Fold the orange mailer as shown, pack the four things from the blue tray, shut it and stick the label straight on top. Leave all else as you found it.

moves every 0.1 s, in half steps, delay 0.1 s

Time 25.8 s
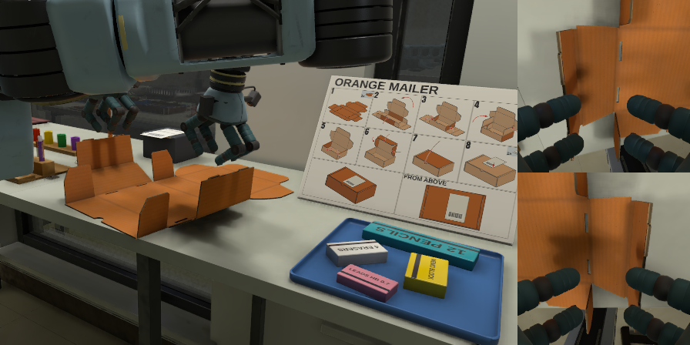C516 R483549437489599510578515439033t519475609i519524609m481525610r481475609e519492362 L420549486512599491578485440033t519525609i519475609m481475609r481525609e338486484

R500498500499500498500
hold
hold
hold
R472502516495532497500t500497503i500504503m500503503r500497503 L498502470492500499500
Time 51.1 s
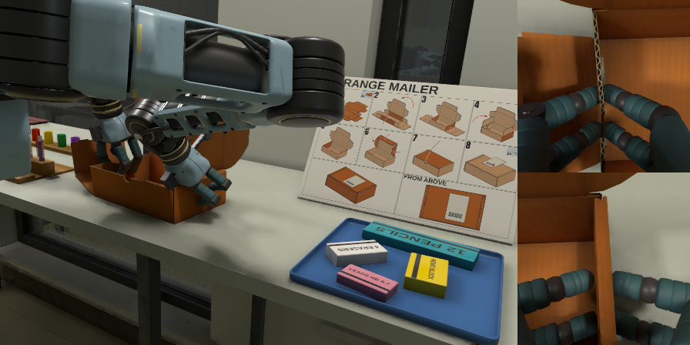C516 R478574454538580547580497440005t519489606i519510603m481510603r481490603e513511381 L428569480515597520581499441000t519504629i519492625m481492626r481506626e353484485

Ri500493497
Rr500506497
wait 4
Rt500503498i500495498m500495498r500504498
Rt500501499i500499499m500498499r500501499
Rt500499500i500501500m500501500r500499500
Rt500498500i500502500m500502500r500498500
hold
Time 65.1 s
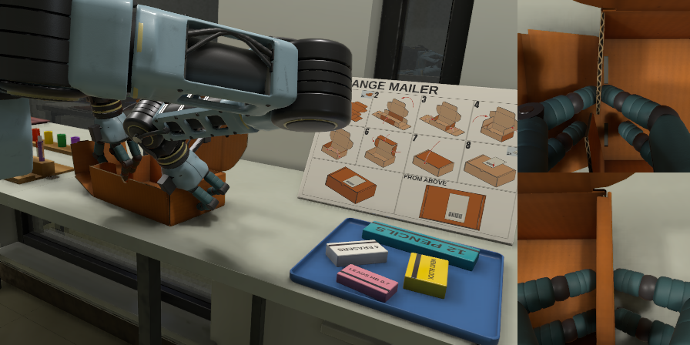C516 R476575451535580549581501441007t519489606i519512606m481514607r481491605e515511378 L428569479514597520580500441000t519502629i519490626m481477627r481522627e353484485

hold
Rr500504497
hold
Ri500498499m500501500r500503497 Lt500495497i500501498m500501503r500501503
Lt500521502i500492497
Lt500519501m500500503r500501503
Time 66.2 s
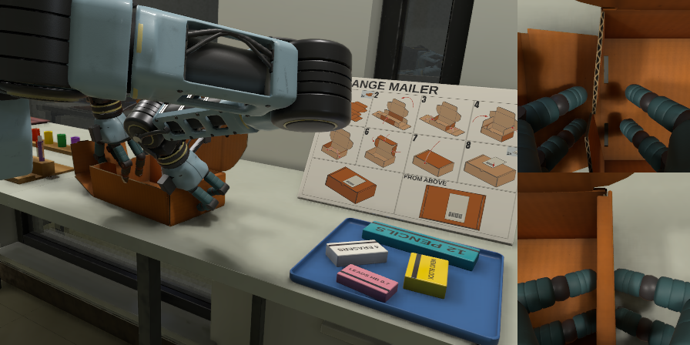C516 R476575451534580548581501441007t519489606i519513606m481514607r481491605e514511378 L428570479514597520580500441034t519527630i519477626m481476631r481524631e353484485

Lt500498500i500500503
Rm500498499r500502497 Li500498503
Li500497503
Rr500502498
Rm500498499 Li500499501
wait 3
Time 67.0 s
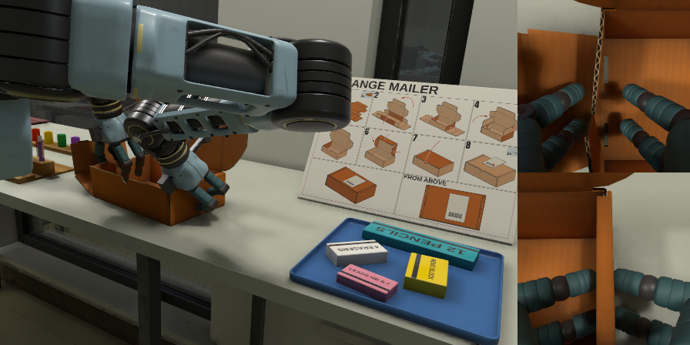C516 R476575451535580548581500441007t519489606i519512607m481513607r481491605e514511378 L428569479514597520581500441032t519524631i519476631m481476631r481524631e353484485

L498500501
L497500500
Rt500500499m500498498
Ri500499500
Rt500499500r500503499 L498500501
hold
Rt500501500m500497499
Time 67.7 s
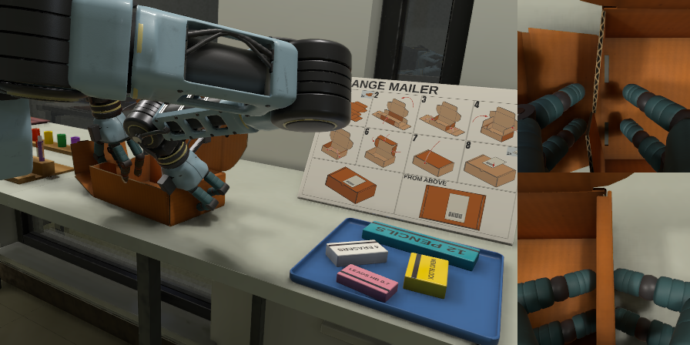C516 R476575451535580548581500441008t519488606i519512607m481513607r481491605e514511378 L428569479514597520581500441032t519524631i519476631m481476631r481524631e353484485

R501520502508502491500t500501500 L498494501t500508492i500492488m500492488r500508488
R500516503503502495500 L500482500t500505482i500496482m500496482r500505482
R500512503499502498500m500497498 L499454498t500503483i500497483m500497483r500503483
R498508504496500501500i500499501 L495416494t500498488i500502488m500502488r500498488
R498506504497500503500 L480396507492494497500t500501498i500498499m500498499r500502499
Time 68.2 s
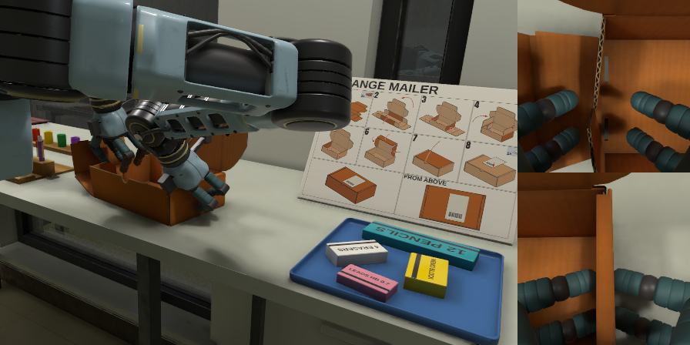C516 R476575451533582546581500441007t519489606i519512607m481513607r481491605e514511378 L428565479514597520581500441040t519528614i519472615m481472615r481528615e352483485

R497504503498500501500 L455400531481484490500t500492496i500512494m500512494r500488494
Rr500502498 L431430560465482480500t500498497i500501497m500501497r500499497
R497504500 L412468582451492471500t500499497i500500497m500500497r500500497
L403506590442508460500t500499498i500501497m500500497r500499497
L405540585440522452500t500500499i500499499m500499499r500501499
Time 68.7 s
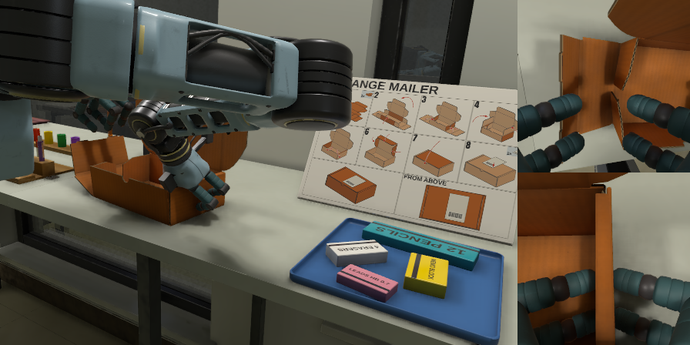C516 R476575451532583545581501441007t519489606i519512607m481513607r481491605e514511378 L415550490528596495582473449033t519525610i519476610m481476610r481524610e324488480

L423572567447524448500e436570476
Rt500499500 L455604539454518453500t500501500
L482602516467508465500
L497568503480502480500
L500530497
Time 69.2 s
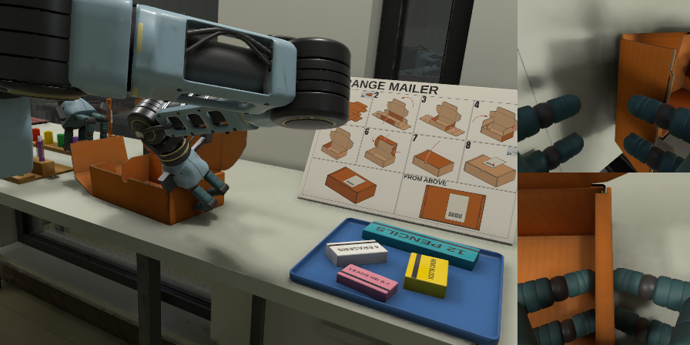C516 R476575451532583545581500441008t519488606i519512607m481512607r481490605e514511378 L405566499551577463563436455033t519525609i519475609m481476609r481524609e317499477

Rt500501500m500497498 L502506496
Ri500500499
hold
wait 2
L503498495
L502498493
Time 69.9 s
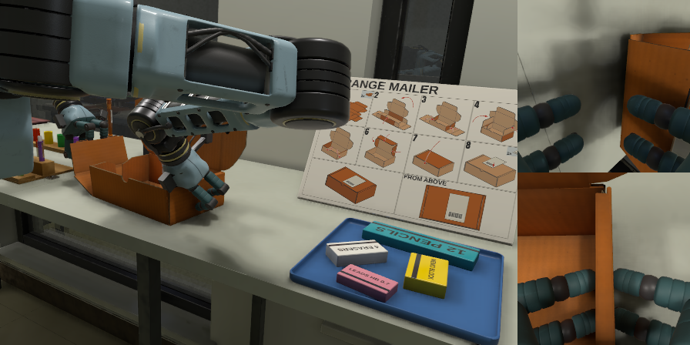C516 R476575451532583545581500441008t519489606i519513607m481512607r481490605e514511378 L405568499553576461562434456033t519525609i519475609m481476609r481524609e317501478

hold
Rr500503499
hold
L502498499
Rm500498497 L505498496
L521492484505500496500
L542486472506500492500
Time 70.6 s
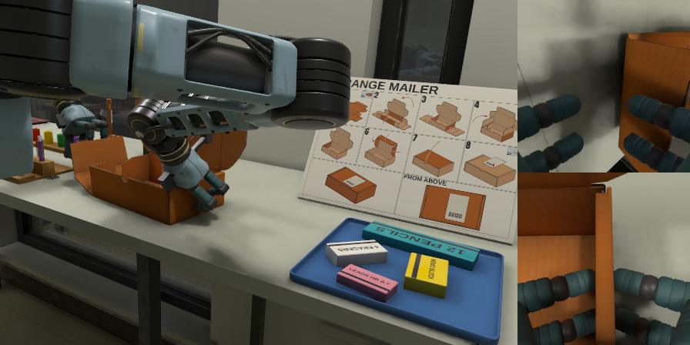C516 R476575451532583545581500441008t519489606i519513607m481513607r481491605e514511378 L406567498553576462562435456033t519525609i519475609m481476609r481524609e317500477

Ri500499500 L557478461511500488500
Rm500497498 L564474458515500487500
L565472456521500484500
L565472456524500482500
L565480456525500481500e510490505
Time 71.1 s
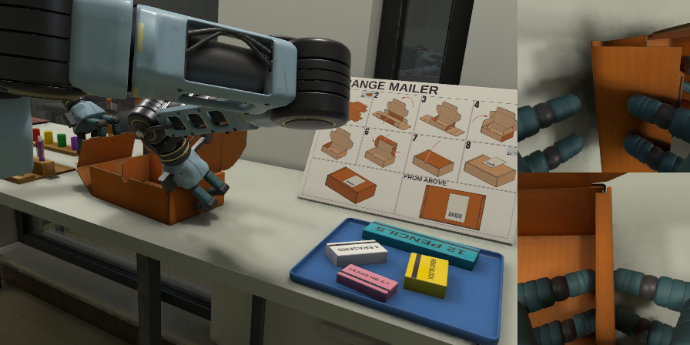C516 R476575451532583545581501441007t519489606i519513607m481513607r481491605e514511378 L418563490559574469556434449033t519525609i519475609m481476609r481524609e318500478

Rm500497499 L565490456524500482500r500501501e516488510
L559508452527498485500e520486511
Rr500502498 L549522447526498488500r500502501
L534534457533494492500e523492512
L522540473537492497500r500501501e523502512
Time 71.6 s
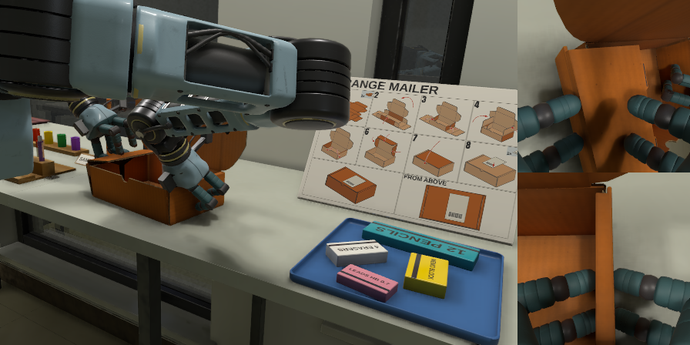C516 R476575451532583545581500441007t519489606i519513607m481513607r481491605e514511378 L431563481568572484549439438033t519525609i519475609m481476609r481525609e322497480

L511530488531492499500r500501501e515506508
L505516496e505512503
Re498498504 Le504506502
hold
Lm500499501
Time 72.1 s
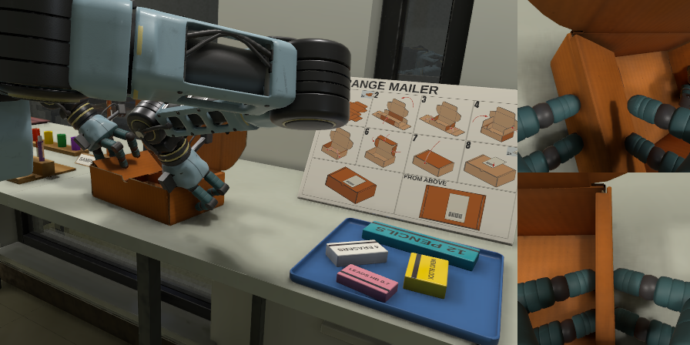C516 R476575451532583545581500441007t519489606i519513607m481512607r481490605e514511378 L433567479569572498551449431033t519525609i519475609m481476609r481525609e324498481

hold
L498504501501498502500t500495500m500500501
Rr500503498 L501510504509494508500t500496500i500502500m500502500r500498500
L502514506519486513500t500496498i500507497m500507497r500493497
L504516510527482516500t500494496i500513493m500513493r500487493
L506516513533478516500t500492494i500516490m500516490r500483490
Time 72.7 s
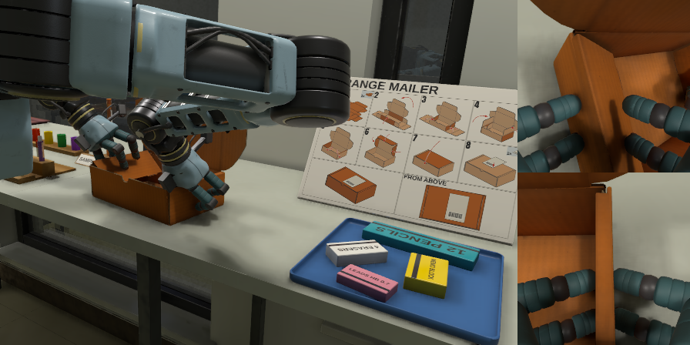C516 R476575451532583545581500441007t519489606i519513607m481512607r481491605e514510379 L433568480566575505556456430026t519520608i519478608m481478608r481523608e326499482

L507514515533478516500m500513492r500487492
Ri500499500r500503499 L508512512533478516500t500492495i500512493m500513494r500488494
L505516512530476519500t500494496r500490496
L499522511527476525500i500509495m500510496
L495524512524474527500
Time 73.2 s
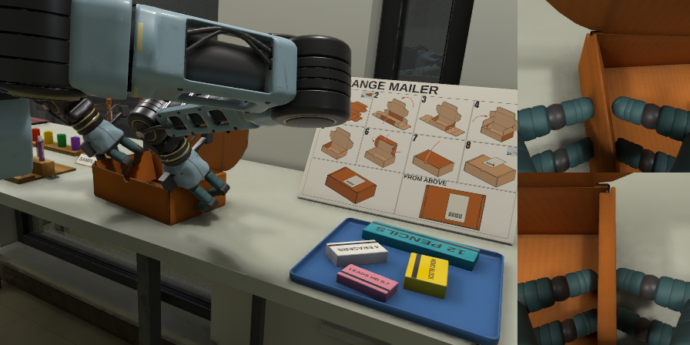C516 R476575451532583545581500441008t519489606i519513607m481513607r481491605e514510378 L433571483555579528569477431009t519512606i519487604m481487604r481514603e334500485

Rr500502498 L492522512521474527500m500506498r500493498
L494518508516480521500t500499498i500504498m500504500r500496499
Ri500498499 L495516507i500501500m500502501r500497501
Rm500496497r500502498 Lt500500499m500501501r500499501
Li500500501m500501502
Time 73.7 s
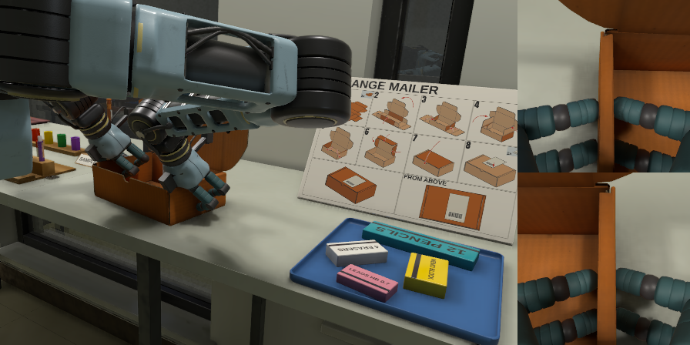C516 R476575451532583545581501441008t519489606i519513607m481513607r481491605e514510379 L432572485537581545580497440005t519512606i519491603m481490602r481511602e346500487

Ri500497499 Lt500500499
hold
Rr500501498 L500514506503500500500m500502501
L502518506506502500500t500499498i500501500m500502500r500498501
L502522506508502501500t500498498e517508501
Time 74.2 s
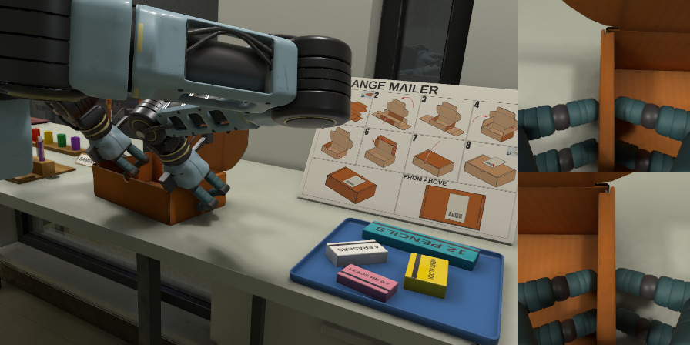C516 R476575451532583545581501441008t519489606i519513607m481513607r481491605e514510378 L432573485536581546580497441006t519513606i519490603m481490602r481511602e346500487

L502524506510500499500e518508503
Rr500502499 L501526507510496499500r500497500
L501526507510496499500
L501530507510496499500t500499498r500498501
Ri500497498m500496498 L501532507511496501500m500501501
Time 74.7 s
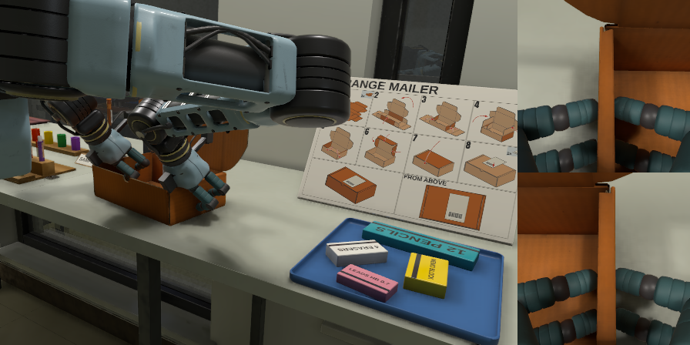C516 R476575451532583545581501441008t519489606i519513607m481513607r481491605e514510378 L432574485537579549580499440006t519512606i519490602m481490602r481511602e348501487

Li500501501r500499501
L499530508510496499500
hold
hold
hold
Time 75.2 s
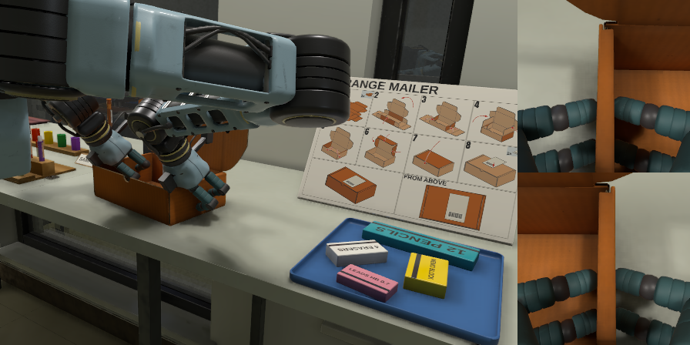C516 R476575451532583545581501441008t519489606i519513607m481513607r481491605e514510378 L432575485536579549580501441006t519513606i519490602m481490602r481511602e349501487

L501528507
R498504501500500500500t500489501i500508499m500507499r500489501 L501526507509496498500t500500499i500501500
R498502501498500501500t500486504i500512502m500512501r500483504 L500520506506498500500t500500499i500501500m500501500r500499500
R500500500495500504500i500514503m500514502r500482505 L500514506500498503500t500502500i500498500m500498500r500502500
R503498500494500505500t500493503i500509503m500510503r500490504 L498506504498498504500t500504500i500496500m500496500r500504500
R503496500i500504502m500505502r500496502 L500500503498498504500t500509501i500490503m500490503r500510503
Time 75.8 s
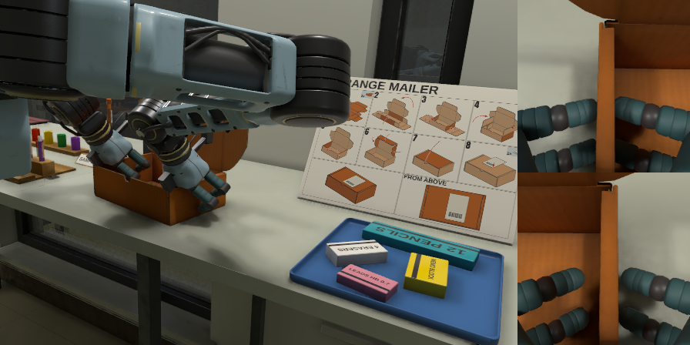C516 R476575451531584544581501441029t519477609i519522609m481522608r481477608e514510378 L432575485535581547580500440008t519513606i519489602m481489602r481511602e349501487

R503490500m500502502r500499501 L500492503t500510503i500487506m500487506r500513506
R502470499502500499500m500501501 L497470503t500508503i500489506m500489506r500511506
R504436502506500495500 L497436503i500493505m500493505r500507505
R507408499508504493500 L491408505500496497500i500496503
R511394491506512498500 L479396510492490497500t500501501m500498502
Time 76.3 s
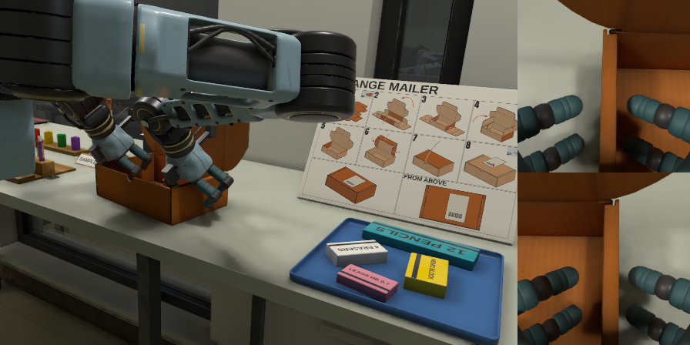C516 R477571451530585543581501441036t519474610i519526610m481526610r481474610e515508377 L432571485533582546581501441032t519525610i519476608m481476608r481524609e348498487

R516404473499524508500 L454406514477478498500r500501501
R520426453491538523500 L428428518463464500500i500499501e414474480
R523446435483550536500 L406448520450454501500e401486472
R525458425479556542500 L395460520445450500500e400498465
R524462421478558545500 L391462521443448502500
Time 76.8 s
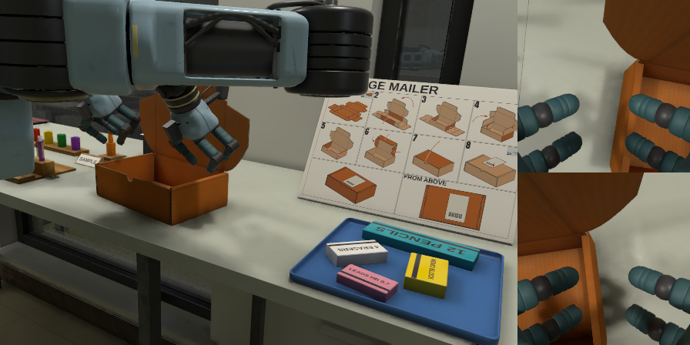C516 R480553445530588536568507427036t519474610i519526610m481526610r481474610e518501371 L422553488527589537590491456036t519526611i519474610m481474610r481526610e333492484

R525464420477558547500 L389464522443448502500
R522468431480550538500 L407468518452456502500
R514480456487532525500 L440480510467472502500
hold
hold
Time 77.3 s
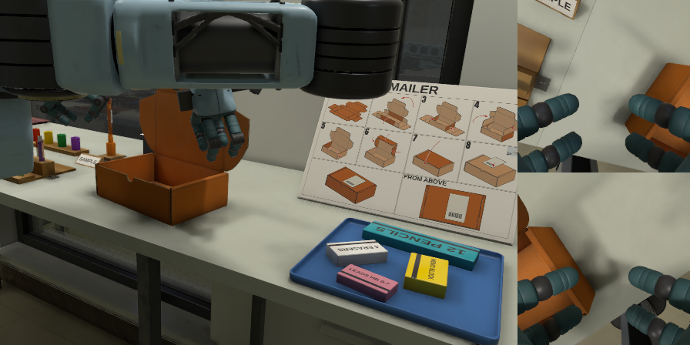C516 R485545429511598515533511406036t519474610i519526610m481526610r481474610e520499357 L401546492519598508598482494036t519526611i519474611m481474610r481526610e315494475

L500500500498498501500
R499500498498500501500 L499500498
hold
hold
hold
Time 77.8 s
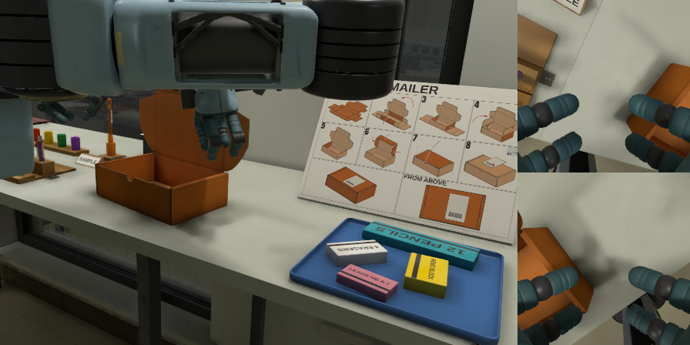C516 R485545429510599514532510406036t519474610i519526610m481526610r481474610e520499357 L400546492518598507598482496036t519526611i519474611m481474610r481526610e315494475

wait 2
R502502496 L497500500
R503502495
hold
L499500498
hold
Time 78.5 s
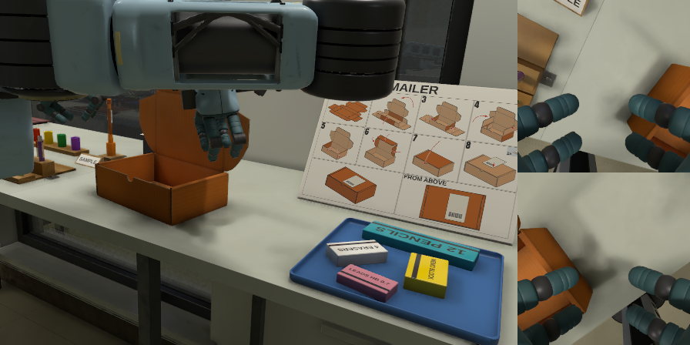C516 R485546429510599514532510406036t519474610i519526610m481526610r481474610e520499356 L400546492518598507598482496036t519526611i519474611m481474610r481526610e315494475

hold
Lt500501501i500499501m500499501r500501501
Lt500508510i500492510m500492510r500508510
Lt500521518i500478519m500478519r500522519
Lt500533518i500471519m500471519r500529519
Lt500528511i500469512m500469512r500531512
Li500481505m500481505r500519505
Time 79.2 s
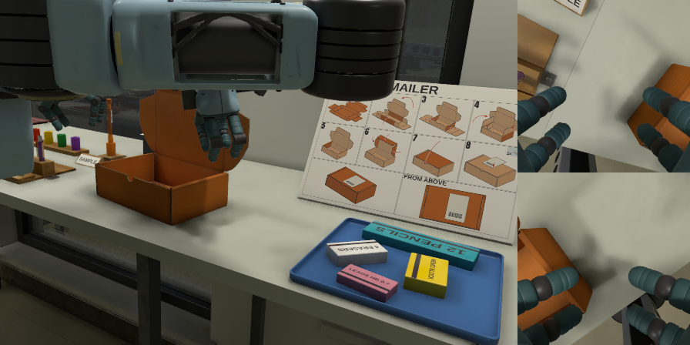C516 R485546429510599514532510406036t519474610i519526610m481526610r481474610e520499356 L400546492518598507598482496074t519547628i519456627m481456627r481544627e315494475

Lt500508500i500488500m500488500r500512500
hold
hold
Rt500499502i500501502m500501502r500499502 Lt500501500m500498500r500502500
Rt500492510i500508510m500508510r500492510
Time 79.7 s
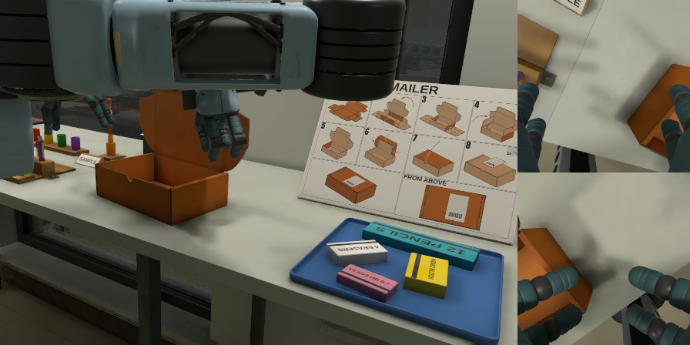C516 R485546429510599514532510406036t519474611i519526611m481526611r481474611e520499356 L400546492518598507598482496112t519566631i519435631m481435631r481565631e315494475

Rt500479518i500522518m500522518r500478518
Rt500467518i500529519m500529519r500471519
Rt500472511i500531512m500531512r500469512
Ri500519505m500519505r500481505
Rt500492500i500512500m500512500r500488500
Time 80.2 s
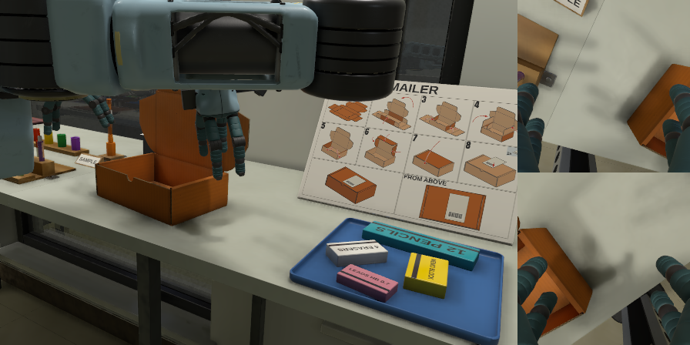C516 R485546429510599514532510406102t519440631i519558632m481558632r481442632e520499356 L400546492518598507598482496112t519566631i519434631m481434631r481566631e315494475

hold
hold
R537508481501532502500t500510500i500490500m500490500r500510500 Lt500491500i500509500m500510500r500490500
R576516463502564506500t500512500i500488500m500488500r500512500 Lt500488500i500512500m500512500r500488500
R607524447502590509500t500511500i500489500m500489500r500511500 Lt500489500i500511500m500511500r500489500
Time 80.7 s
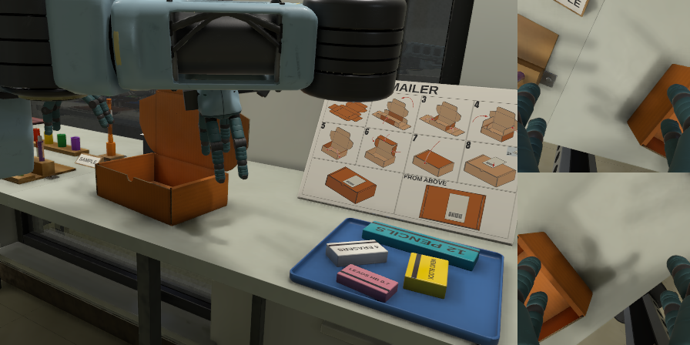C516 R488546428511599513524510403104t519440632i519561632m481561632r481439632e520499356 L400546493518598507598482496106t519561632i519438632m481438632r481562632e315494475

R616524442502596509500t500510499i500490499m500490499r500510499 Lt500489499i500511499m500510499r500490499
R617524443501598507500t500511500i500489500m500489500r500511500 Lt500489500i500511500m500511500r500489500
R616524444501598507500t500511500i500489500m500489500r500511500 Lt500489500i500511500m500511500r500489500
R614524446501598507500t500504500i500494500m500494500r500506500 Lt500495500i500505500m500510500r500490500
R616524444501598507500t500516499i500475498m500475498r500525498 Lt500495500i500504500m500504500r500496500
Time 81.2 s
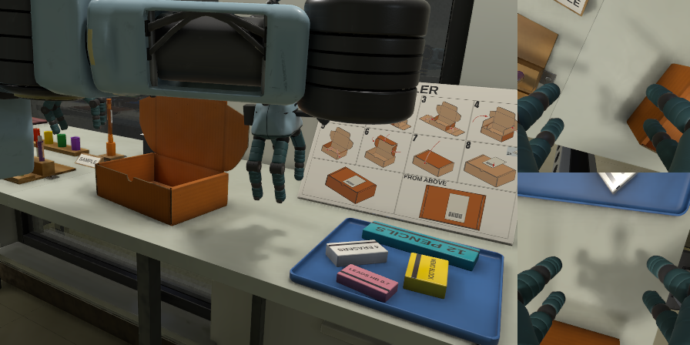C516 R513552416510599507455511411071t519457631i519545631m481545631r481455631e518502338 L400546492518598507598482496072t519544631i519455631m481455631r481546631e315494475

R616524444501598507500t500504500i500494500m500494500r500506500 Li500504500m500504500r500496500
R616524444501598507500t500518497i500474495m500474495r500526495 Lt500492500i500512500m500511500r500489500
R616524444501598507500t500494500i500508500m500508500r500492500 Lt500499500i500503500m500502500r500497500
R616524444501598507500 Lt500492499i500512499m500512499r500488499
R616524444501598507500 Lt500503500i500497500m500497500r500503500
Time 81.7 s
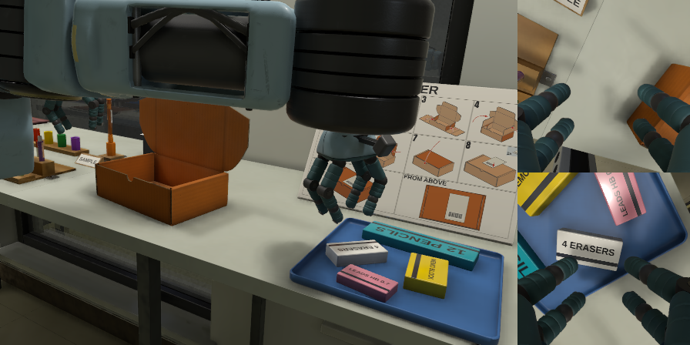C516 R540558403506600501405506471053t519464631i519533631m481533631r481467631e515502329 L400546492518598507598482496058t519537631i519463631m481464631r481536631e315494475

R616526444501598507500t500496500 Lt500503500
R616524444502598506500 Lm500494500r500506500
R610524447502594506500
R576516463501566504500e509500519
R538508480e505498512
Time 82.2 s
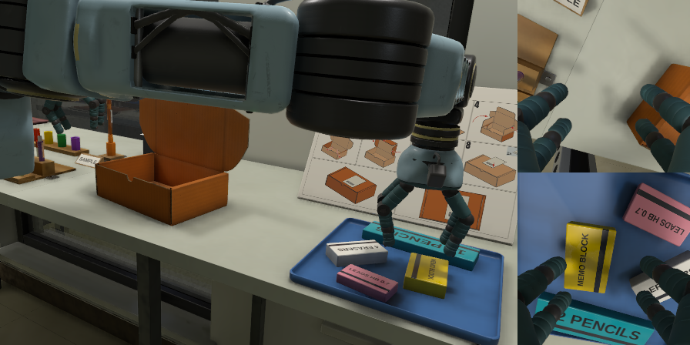C516 R562563392500600500406500534064t519460631i519540631m481540631r481460631e516503330 L400546492518598507598482496063t519540631i519460631m481461631r481539631e315494475

R509500495499510498500e504494505
hold
hold
hold
hold
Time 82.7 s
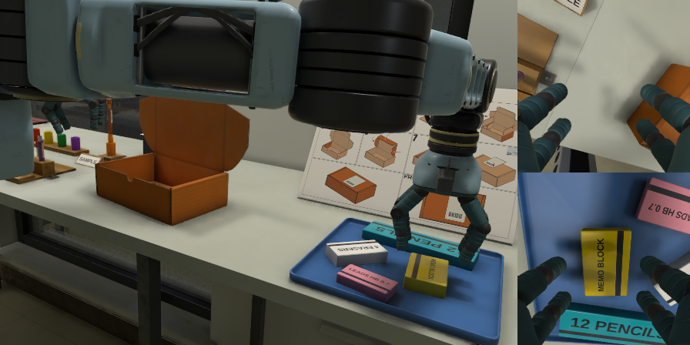C516 R564563391500600500409500542064t519460631i519540631m481540631r481460631e516503331 L400546492518598507598482496063t519540631i519460631m481460631r481540631e315494475

hold
hold
R497496500
R496496501
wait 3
R499512498
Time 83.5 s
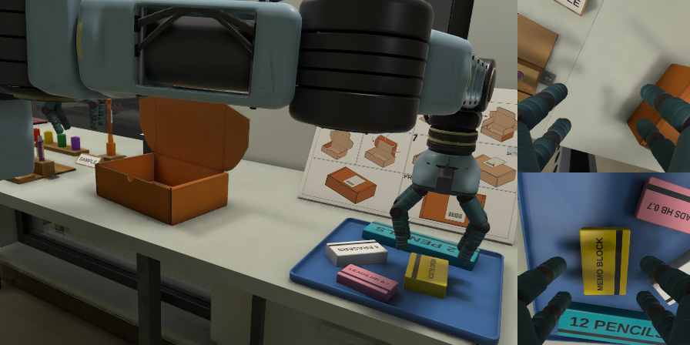C516 R564563391500600500409500542064t519460631i519540631m481540631r481460631e516503332 L400546492518598507598482496063t519540631i519460631m481460631r481540631e315494475

R499528498
R497540497
R499542498
R499542498
R499540498
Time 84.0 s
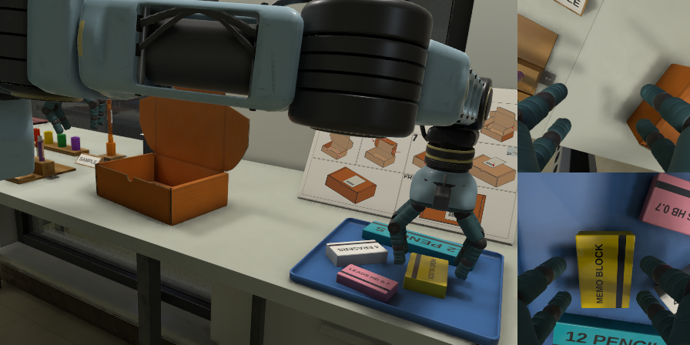C516 R564571391500600500409500542064t519460631i519540631m481540631r481460631e517504332 L400546492518598507598482496063t519540631i519460631m481460631r481540631e315494475

R497528500
hold
R497502500502500499500
hold
hold
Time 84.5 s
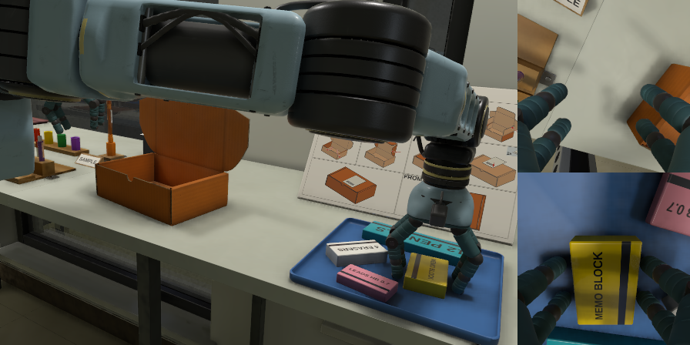C516 R564574391500600500409500542064t519460631i519540631m481540631r481460631e517505333 L400546492518598507598482496063t519540631i519460631m481460631r481540631e315494475

Rt500505500i500495500m500495500r500505500
hold
Rt500505500i500495500m500495500r500505500
Rt500505500i500495500m500495500r500505500
Rt500505500i500495500m500495500r500505500
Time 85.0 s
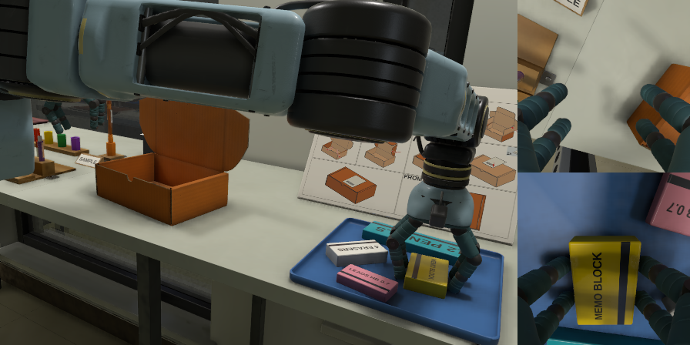C516 R564574391500600500409500542053t519465631i519535631m481535631r481465631e517505333 L400546492518598507598482496063t519540631i519460631m481460631r481540631e315494475

Rt500505500i500495500m500495500r500505500
Rt500502500r500504500
Rt500506499i500490498m500490498r500510498
Rt500510498i500483497m500483497r500516497
Rt500511498i500482496m500482496r500517496
R499494498
R499482498
R497464500
R487430506500498500500
